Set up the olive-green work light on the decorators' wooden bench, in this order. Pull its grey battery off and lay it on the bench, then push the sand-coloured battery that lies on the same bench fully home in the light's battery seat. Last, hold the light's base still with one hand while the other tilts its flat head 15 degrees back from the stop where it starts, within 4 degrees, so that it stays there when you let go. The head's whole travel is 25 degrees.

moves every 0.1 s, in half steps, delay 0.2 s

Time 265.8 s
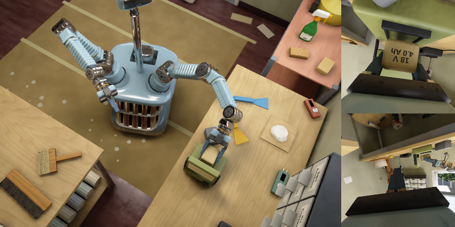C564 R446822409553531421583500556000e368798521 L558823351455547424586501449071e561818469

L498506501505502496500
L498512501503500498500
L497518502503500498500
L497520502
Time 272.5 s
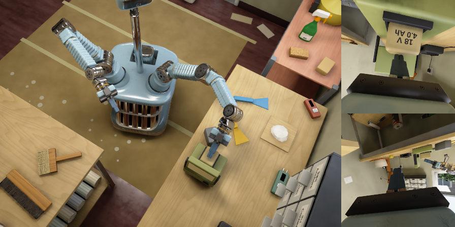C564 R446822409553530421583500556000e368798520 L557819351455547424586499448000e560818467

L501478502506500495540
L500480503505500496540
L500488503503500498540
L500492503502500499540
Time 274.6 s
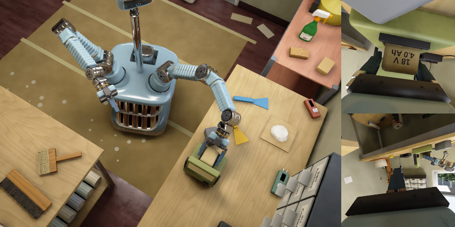C564 R446822409553531421583500556000e368798521 L557829350456553427586500448086e561819467

L498496501500500500460
L497496502500500500490
L497496502500500500490
L497496502500500500490
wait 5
L497494502
L497492502
L497490502
hold
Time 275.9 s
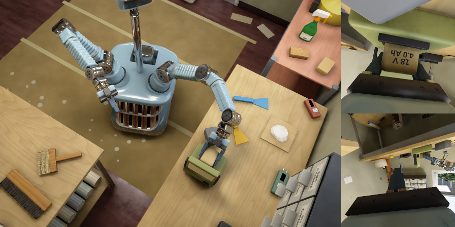C564 R446822409553531421583500556000e368798521 L557829350456553428585500448071e561819467

hold
hold
L497490502500500500516
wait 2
L501500502
hold
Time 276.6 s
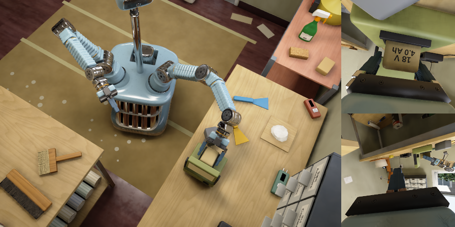C564 R446822409553530421583500556000e368798521 L557828350456553428585500448087e561819466

L501496504
L503486508
L505474514
L507458520500498500500
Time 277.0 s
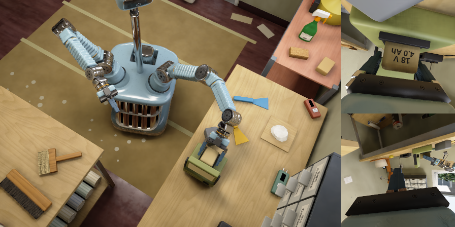C564 R446822409553531421583500556000e368798521 L557828350456553428585501448087e561819466

L508446524499496498500
L502440523497490500500
R501498502 L491444519494482499500
R512500499499498498500 L478452511494474499500
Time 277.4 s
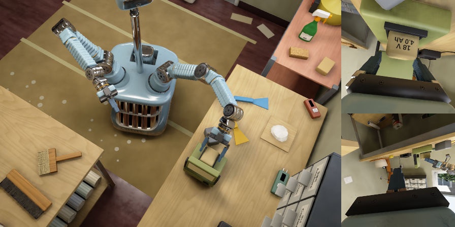C564 R446822409553531421583500556000e368798521 L559821354457553427586500449087e560817467

R530502493498494497500 L467456506493466497500
R541502488498492497500 L466466505493466497500
R542502490498492497500 L474474504494474499500
R540500491496492498500 L482482503496482498500
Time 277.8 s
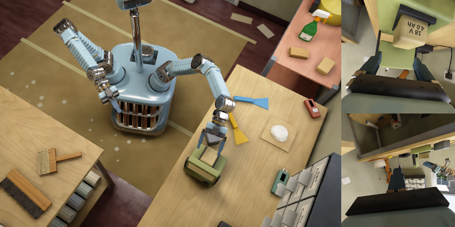C564 R450823408555529422582499558000e370796520 L554812355472550418594498466087e554808476

R537502490496492498500 L487484502497484500500
R536500491496492498500 L484484502497486500500
R537500490498494497500 L485484503497486500484
R548502488496492495500 L482484503496482498500
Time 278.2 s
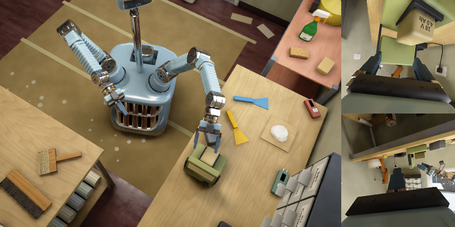C564 R458824406560527424578500562000e376794515 L551809355484548414598497480087e548802482

R562504483496488495500 L480480502496478498500
R569508480495486496500 L477478502494476499500
R581508476494486495500 L474478502493472497500
R600510475493482493500e536516410 L468476501493464497500
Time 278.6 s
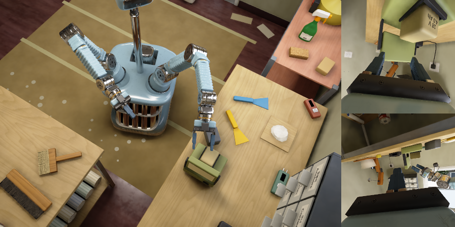C564 R468825402565524428574499567000e381793508 L548806355495546411600495492071e544799485

R613512468491478491500 L466474497493460497500
R616512466491478491500 L468476496492458499500
R619512466491478491500 L471480494490458497500
R617510467491478491500 L473480493490458497500
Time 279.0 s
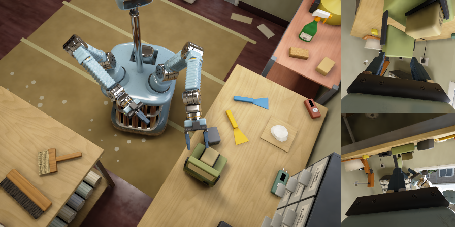C564 R488828396575517436565499576000e388796492 L542803355516542411599494515071e539796485

R614508463493480490500 L475486489490458497500
R608504459494486492500 L476490490490456497500
R605500454496492495500 L477496489490456497500
R599498449498496497500 L477500489490458497500
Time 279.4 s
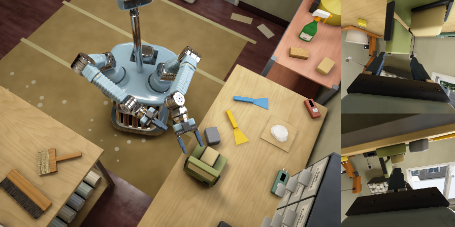C564 R510830389584510446554500584000e398807471 L537801353541537417590494542071e536797478

R595496447 L476506488490458497500
R591494444 L476510488490458497500e449540419
R587490450 L478514486490460497500
R577492452 L483518487490460497500
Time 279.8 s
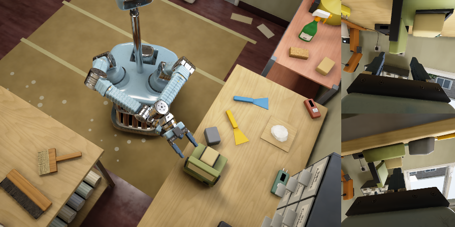C564 R530831379585509449551501586000e413820457 L533802350564531430575496566071e528801465

R560496460 L491516487493466497500
R544500466 L501516484495474496500
R528504475 L520514480496484498500
R518508484 L535512477
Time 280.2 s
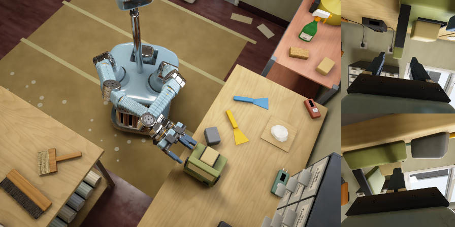C564 R545831370585509449551501586000e431836450 L530805347580527446556499583071e516810450

R509512491 L543510474
R500512497 L547512473
R497510500 L544512476
R496508501 L538508478
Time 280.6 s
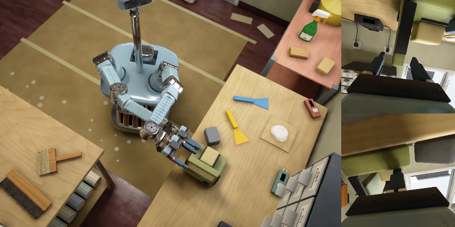C564 R549834367585509448552500586000e441844450 L537808342583526450552500586071e514815444

R498510501 L528504485
L516502491
L506500498
L502498499
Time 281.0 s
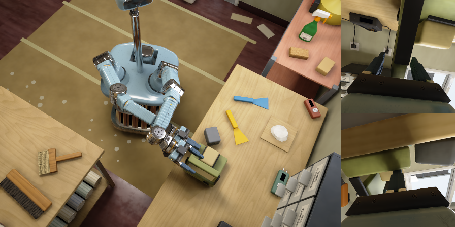C564 R549834367585507448552500585000e440845449 L544811338583526450552500585071e515819441

hold
L498496501500500500460
L498496504500500500460
L498496504500500500460
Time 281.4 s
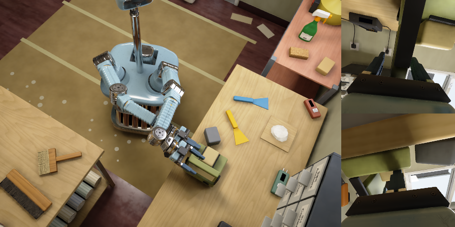C564 R549834367585506448552500585000e440845449 L545811337582526450552500585071e515820441

L500496503500500500460
L498496501500500500463
hold
hold
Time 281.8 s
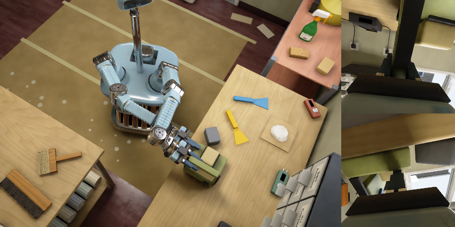C564 R549834367585506448552500585000e440845449 L545811338583526450552500585035e515820441

hold
L498496501498500501500
L498496501497500502500
L500496503491500504500
L500496503486500508500
L501496504483500510500
L501496504481500511500
L501498504481500511500
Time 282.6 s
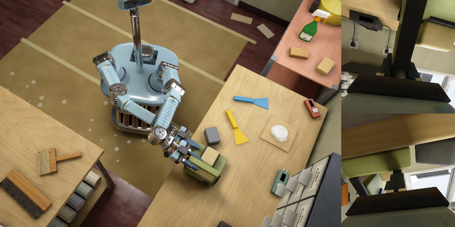C564 R549834367585506448552500585000e440845449 L545811338582526449552505586035e516819442

L501498504481502511500
L501498504481502511500
L501498504483502510500
L500498503484502509500
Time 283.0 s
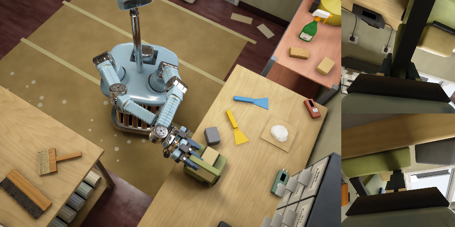C564 R549834367585506448552500585000e440845449 L545811338580525446551517584035e519816444

L500498503487502507500
hold
hold
hold
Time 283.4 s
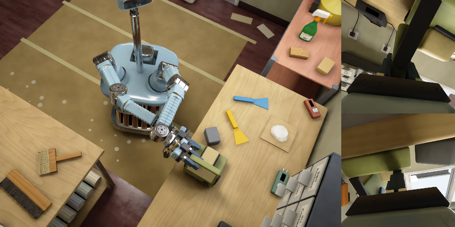C564 R549834367585506448552500585000e440845449 L545811339579525444550526583035e521815446

L498496501497500502540
L498496501497500502540
L498496501498502501540
L498496501500502500540
L498496501500500500529
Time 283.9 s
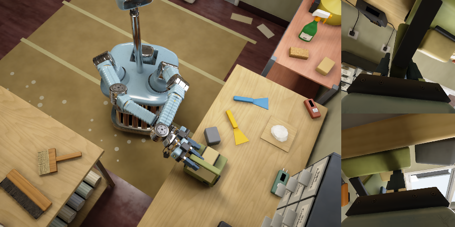C564 R549834367585506448552500585000e440845449 L545811339579525444549528582058e521815446

hold
L498498501
hold
R500510503 L498496504
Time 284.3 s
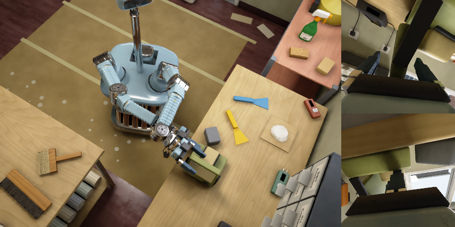C564 R549834367585506448552500585000e440845449 L545811339579525444550527582094e521815446

L495494504
R498506504 L487492509
R494498505 L474488519
R483490510 L456480532e499486516
R468482521 L443472544
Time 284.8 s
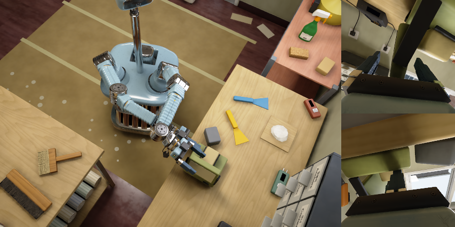C564 R549834367585506448552500585000e440845449 L544811339579525444550527582094e521814447

R449476532500500500540 L436466548
R434484542500500500540 L433468548
R427494545501498502540 L443474541
R428500544501498502540 L458482530
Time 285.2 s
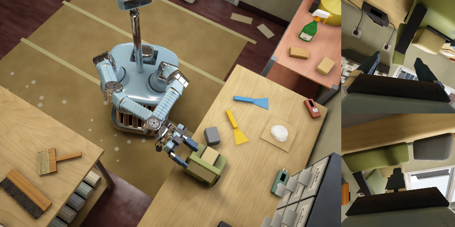C564 R544832370585508448552500585000e432837450 L535807346579525444550527582094e520810451

R440500536501500502540 L475486520
R457498529500500500540
R477496519500500500539 L496496505
R490498510
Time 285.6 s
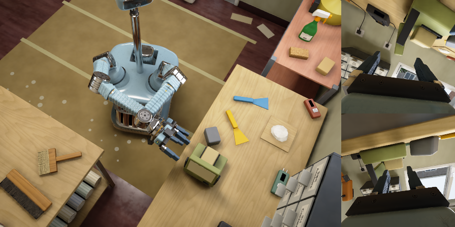C564 R531832377585508448552500585055e416822455 L526803352579525444550528582094e517807454

hold
hold
hold
hold
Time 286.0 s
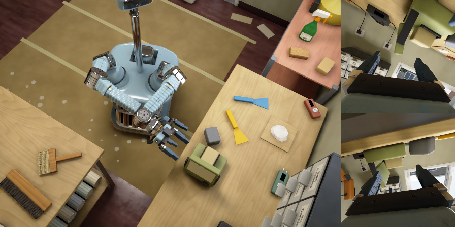C564 R528832380585508448552500585094e413819458 L526803353579525444550527582094e517807454

R497496502
hold
hold
hold
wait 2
